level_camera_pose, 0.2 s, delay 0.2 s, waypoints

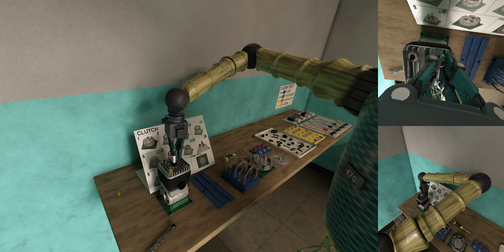R -38 416 637, 0 100 0, 89 0 45, 8. Base. Camera 642, 2 41 91, 100 -4 0
R490604409500600500589500545008 B500500500

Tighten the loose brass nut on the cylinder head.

R490604409499600500593501464000
